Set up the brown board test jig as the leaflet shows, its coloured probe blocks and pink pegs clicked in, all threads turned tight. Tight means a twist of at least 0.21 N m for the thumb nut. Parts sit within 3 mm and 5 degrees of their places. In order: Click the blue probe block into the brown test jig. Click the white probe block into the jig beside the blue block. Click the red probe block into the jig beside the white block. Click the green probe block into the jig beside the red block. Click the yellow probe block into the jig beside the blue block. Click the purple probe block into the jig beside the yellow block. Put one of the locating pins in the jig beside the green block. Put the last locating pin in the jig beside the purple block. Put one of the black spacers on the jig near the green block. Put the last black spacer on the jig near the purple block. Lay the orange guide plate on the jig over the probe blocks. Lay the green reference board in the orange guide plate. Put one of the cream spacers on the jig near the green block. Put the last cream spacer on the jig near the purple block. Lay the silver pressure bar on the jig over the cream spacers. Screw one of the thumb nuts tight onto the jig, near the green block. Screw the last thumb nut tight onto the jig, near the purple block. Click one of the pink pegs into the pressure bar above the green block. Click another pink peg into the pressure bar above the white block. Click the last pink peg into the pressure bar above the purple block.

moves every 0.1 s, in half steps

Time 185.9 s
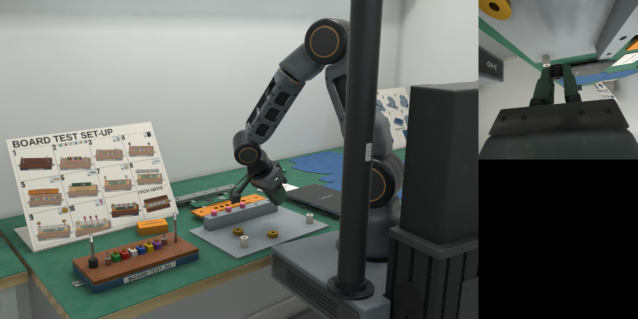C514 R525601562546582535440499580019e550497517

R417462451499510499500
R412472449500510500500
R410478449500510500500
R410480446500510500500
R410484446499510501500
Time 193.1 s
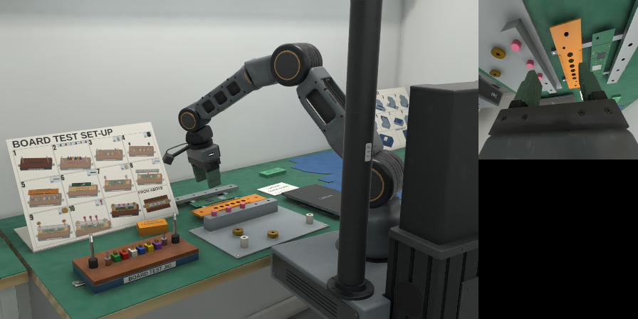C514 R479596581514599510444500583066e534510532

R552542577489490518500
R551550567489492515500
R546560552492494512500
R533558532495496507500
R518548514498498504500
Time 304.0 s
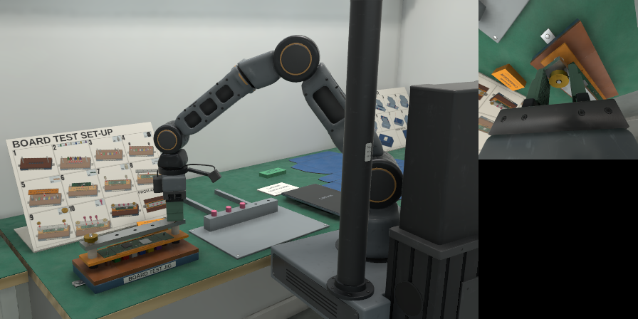C514 R460600523499600501523501403033e531505511

R500500500500400500500
R500500500500392500500
R500500500500392500500
R500500500500390500500
R500500500500390500500
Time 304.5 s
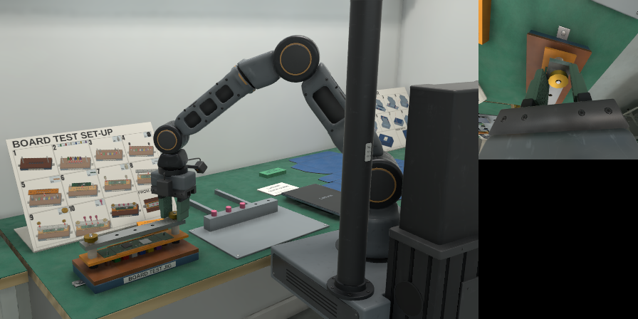C514 R460600523499600500594501466036e531506511

R500500500500390500500
R500498500500390500500
R500498500500392500500
R500500500500392500500
R501500501501392501500
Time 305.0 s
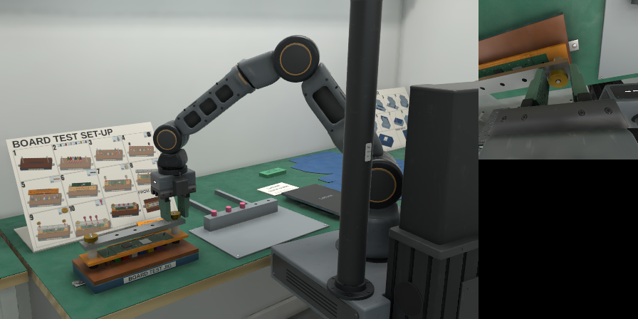C514 R460600523499600500576500564036e531506511

R501500501501392501500
R501500499500392500500
R500500500500392500500
R500500500500390500500
R500500500501390499500
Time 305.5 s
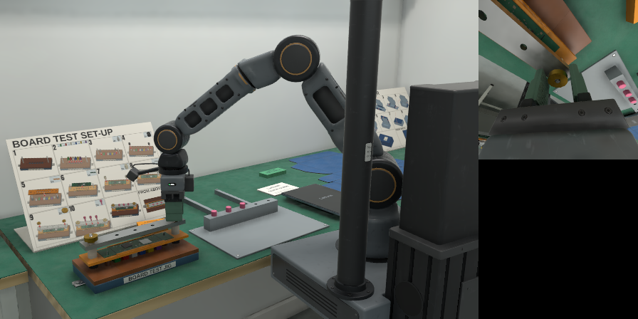C514 R460600523499600500483500599036e531505511

R500500500503392500500
R500500500500392500500
R500500500500390500500
R500500500500392500500
R500500500500390500500
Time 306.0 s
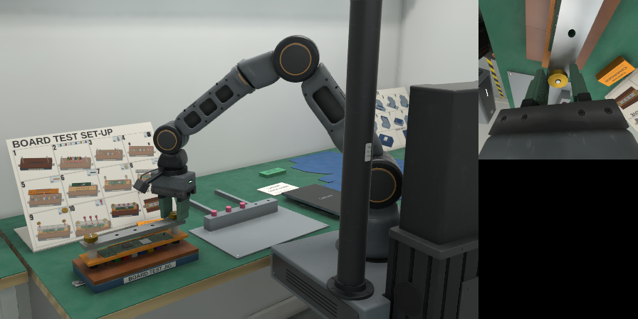C514 R460600523500600500407499536036e531506511

R500498500500390500500
R500500500500390500500
R500500500501392501500
R501500501501392501500
R501500501500394500500
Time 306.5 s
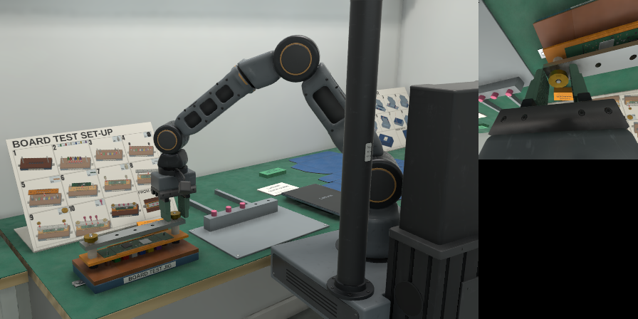C514 R460600523499600501422500437036e531505511

R500500500500412500500
R500500500500434500484
R500500500500464500500
R500500500
hold
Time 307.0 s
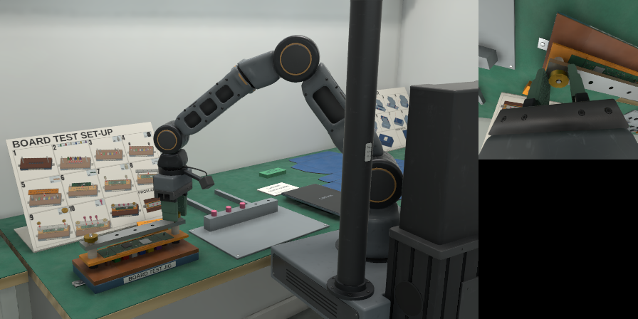C514 R460600523499600500463500407030e531506511

hold
hold
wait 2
R501498501500526500500
R501498501500554500500
R501498501500580500500
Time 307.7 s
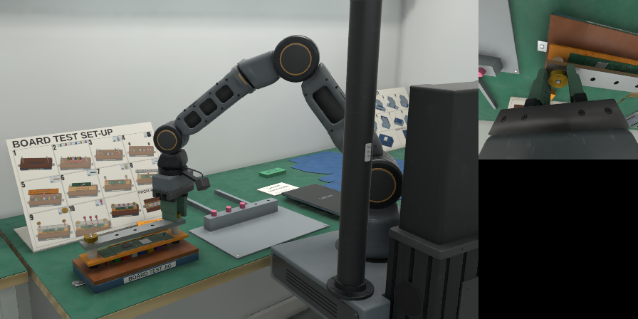C514 R460600523499600500445500416029e531505511

R501498501500600500500
R501498501500608500500
R501498501500610500500
R501500501500610500500
R501500501500610500500
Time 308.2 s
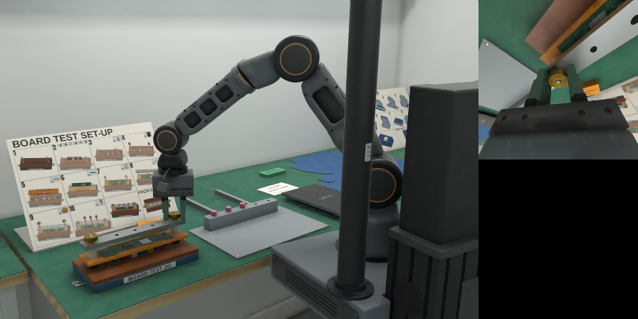C514 R460600523499600501400499500029e531506511

R501500501499612501500
R501500501499610501500
R501500501500610500500
R501500501500612500500
R501500501499612499500
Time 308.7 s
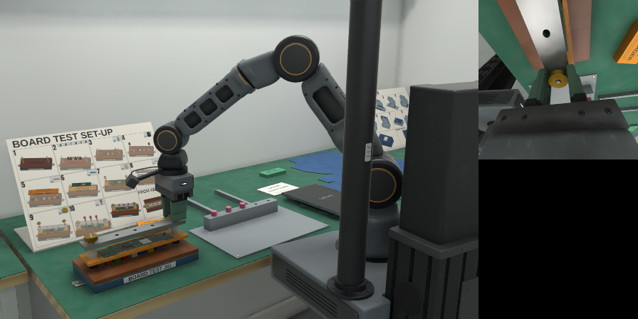C514 R460600523499600501450499587029e531505511

R501500501499608499500
R501500501500608500500
R501500501499610501500
R501500501499610501500
R501500501499610499500
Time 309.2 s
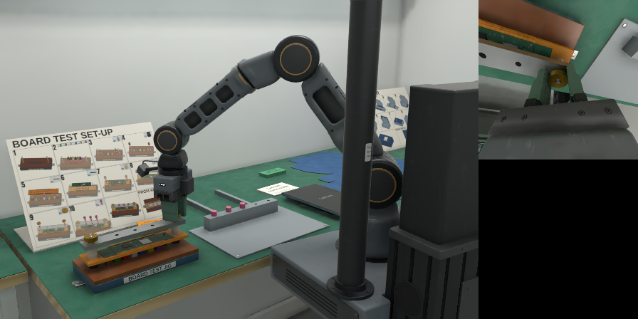C514 R460600523499600501549500587029e531505511

R501500501499610499500
R501500501499610501500
R501500501500610500500
R501500501500610500500
R501500501500610500500
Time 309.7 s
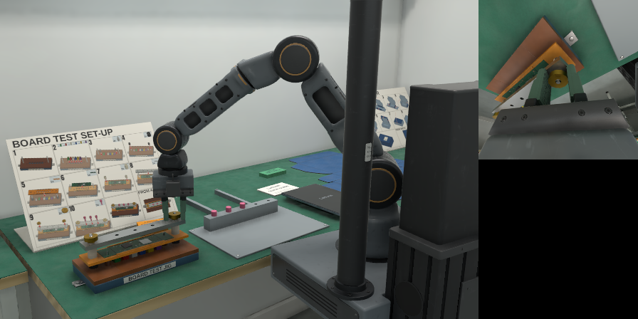C514 R460600523499600501600501502029e531506511

R501500501500610500500
R501500501500610500500
R501500501499610501500
R501500501499608501500
R501500501500606500500
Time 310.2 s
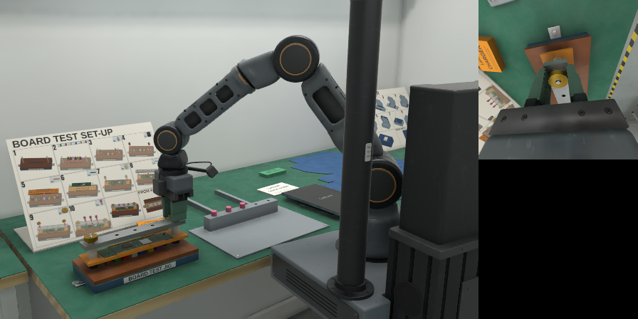C514 R460600523499600500552501415029e531506511

R501500501500590500500
R501500501500566500510
R501500501499534499504
R501498501499510499500
R501498501500502500500
